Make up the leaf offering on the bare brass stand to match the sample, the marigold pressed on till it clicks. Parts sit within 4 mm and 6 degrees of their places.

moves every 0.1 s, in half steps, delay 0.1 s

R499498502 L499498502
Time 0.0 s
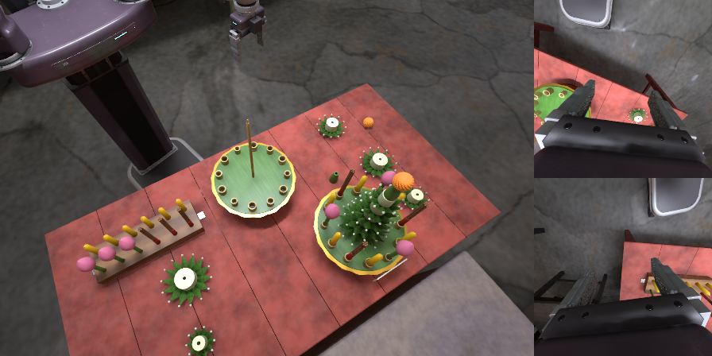C562 R306654316500600501570499571094e312536349 L476650446500600500570500572094e442532456

B502502499
B508508495
B516515490
B525522485
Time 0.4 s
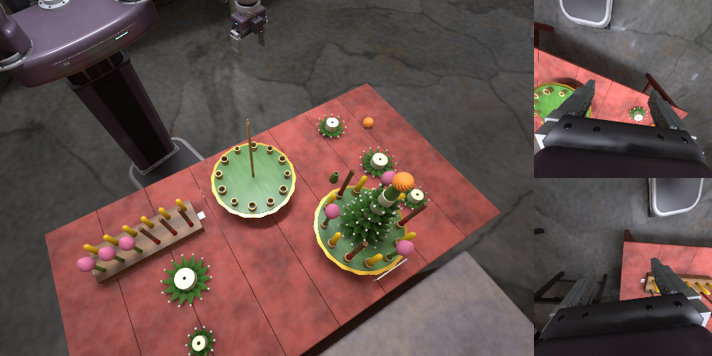C562 R307654316501600501571499571094e314536349 L478650444500600500570500571094e444532455

B532529480
B538535476
L504502500 B543539473
B546541472
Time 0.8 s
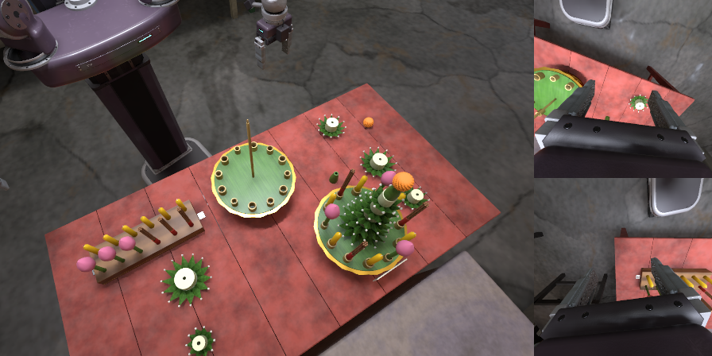C562 R319653318500600501575499566094e326535351 L498650435500600500575500566094e462532449

B548543471
B550544470
B548543471
B546541472
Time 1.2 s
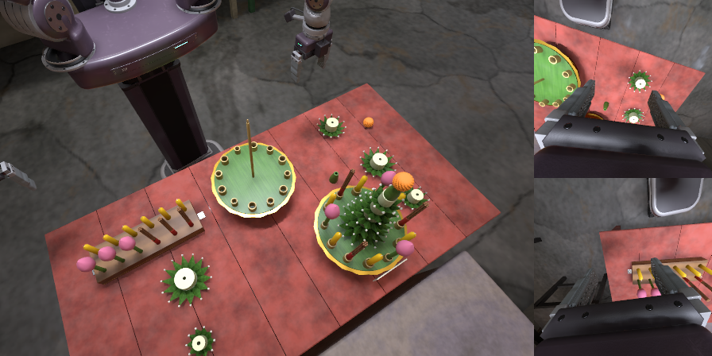C562 R336653319500600501581499559094e346536351 L525650419500600500580500559094e490532436

B541537474
B536532478
B529527482
B522521486
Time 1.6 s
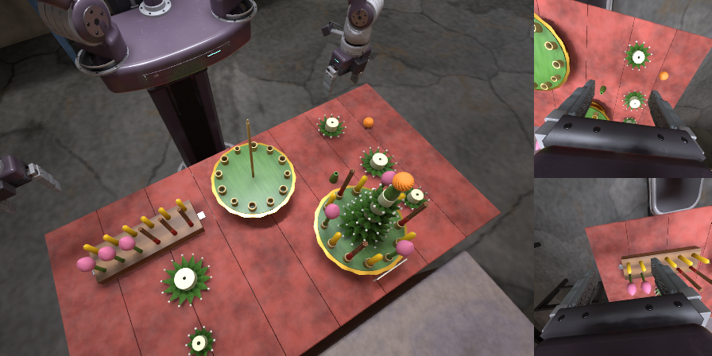C562 R351653318500600501585499553094e363536349 L547651405499600500585500553094e513532423

B515513491
B507506496
hold
hold
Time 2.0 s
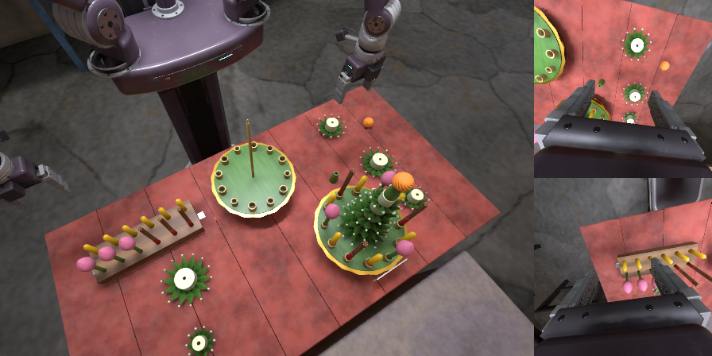C562 R355653318500600501586499551094e369535349 L553651400499600500586500551094e522532418

hold
hold
hold
hold
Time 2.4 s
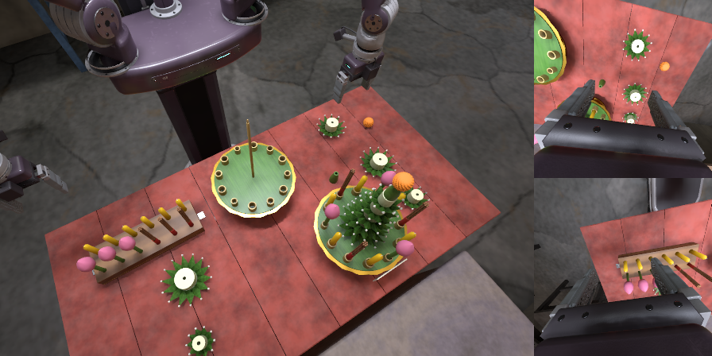C562 R354653318500600501586499551094e369536349 L552650400500600500586500551094e522532418

hold
hold
hold
R499508502e500510500 L499508502e501510498
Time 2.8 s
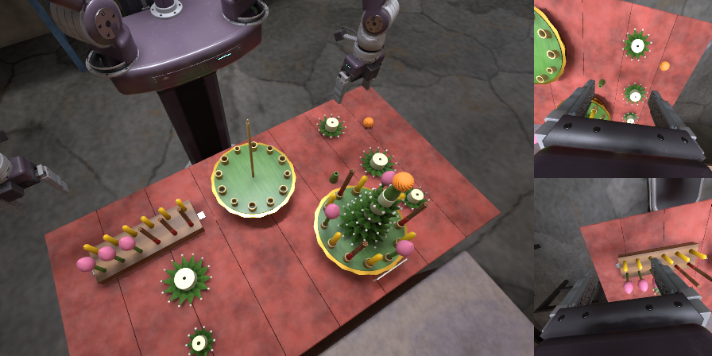C562 R354653318500600501586499551094e369536349 L552650400500600500586500551094e522532418

R502522501e501524498 L502524501e501526498
R502536501e501538498 L499538502e500538500
R499548502e499546497 L499548502e503546499
R499550504e497550497 L499550502e505548497
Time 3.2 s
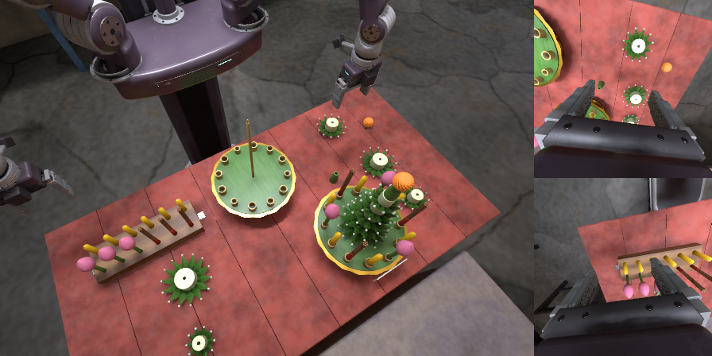C562 R354660318500600501586499551094e369541348 L552657400500600500586500551094e522537418

R499544502e499544497 L499544502e503544499
R499534502e501538503 L499534504e497538501
R499518502e504524508 L499518504e492524504
hold
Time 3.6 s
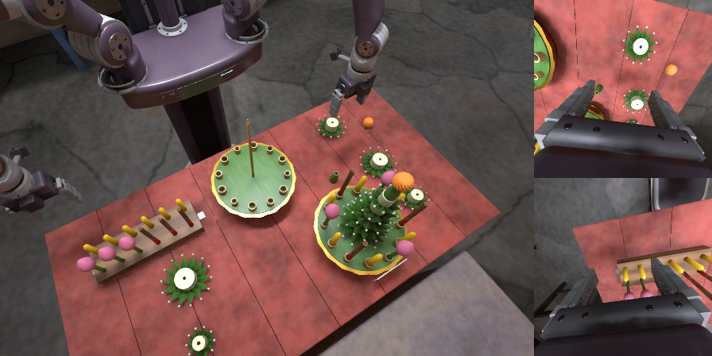C562 R354669318500600501586499551094e369550348 L552666400500600500586500551094e522547418

hold
hold
hold
R503498503
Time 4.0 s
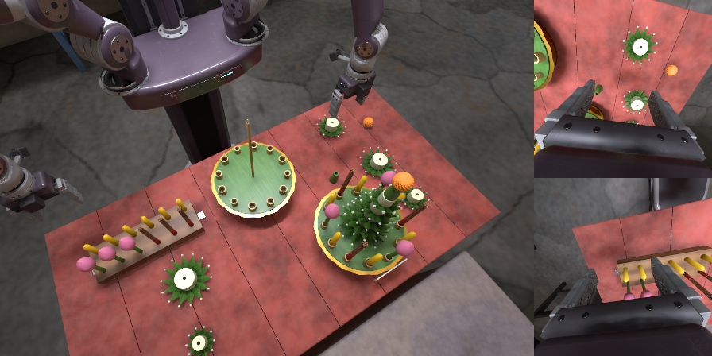C562 R354669318500600501586499551094e369551348 L552666400500600500586500551094e522548418

R515490505500506500500
R533484508500512500460
R560492510500520500460
R582504513500528500460
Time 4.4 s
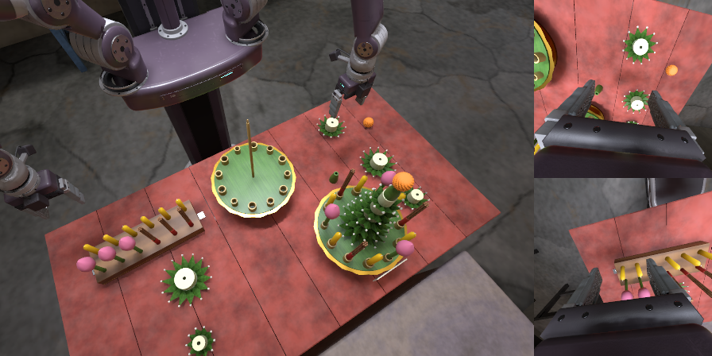C562 R359667319500600501589500545064e372550349 L552666400500600500586500551094e522548418

R592516514498532499480
R595522513497534497500
R593526512497534497500
R593528512497532497500
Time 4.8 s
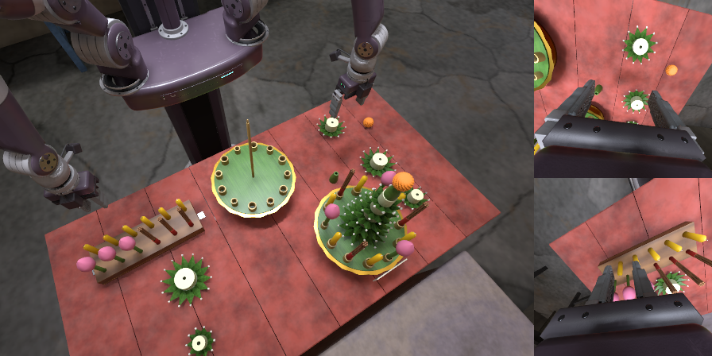C562 R379671321500600500598500522034e383549348 L552666400500600500586500551094e522548418

R595530513497532497500
R591528510499534497500
R587528510501532498500
R577526509501528498500
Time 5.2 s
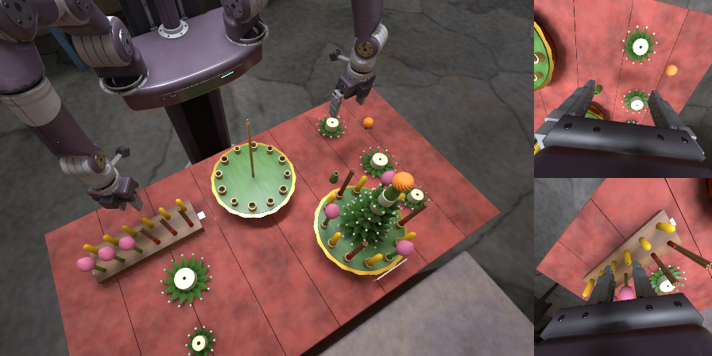C562 R399678323499600499600501497034e396553344 L552666400500600500586500551094e522548418

R554524508501520498500
R534522506501512496500
R516514503501506496500
R504504501
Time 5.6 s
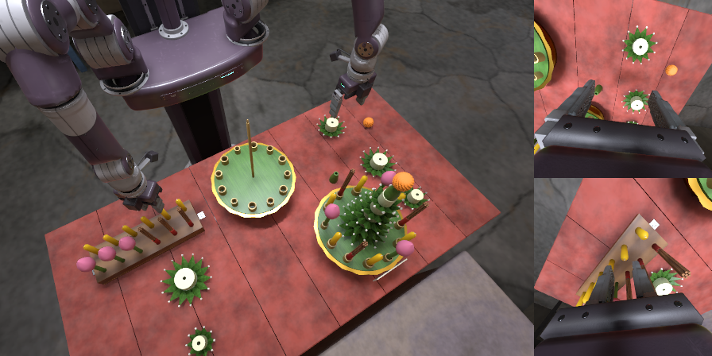C562 R410683324500600500599500484034e406558341 L552666400500600500586500551094e522548418

hold
R499498502500500500500
R499498502
hold
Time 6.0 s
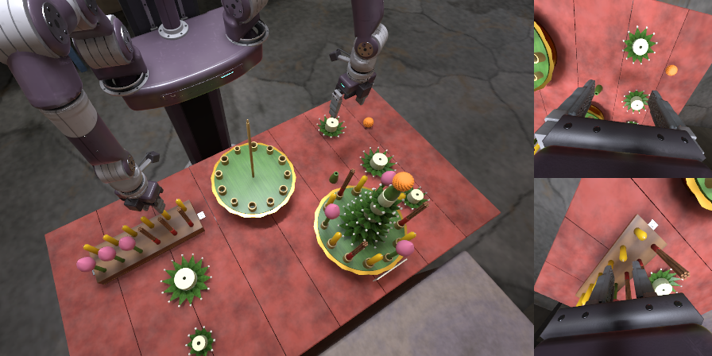C562 R410683324500600500599500483034e406558341 L552666400500600500586500551094e522548418

hold
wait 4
R501516504
R501536509
R502546507
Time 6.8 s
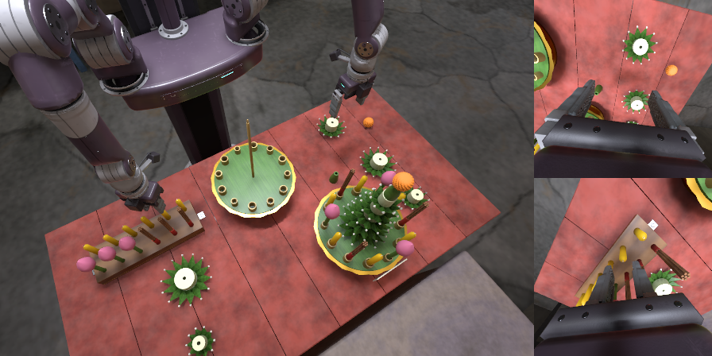C562 R410685325500600500599500483034e407559340 L552666400500600500586500551094e522548418

R501548504
R499540502e504540489 Le500498500
R497530501e501530496
R497516501e500518500 Le498502499
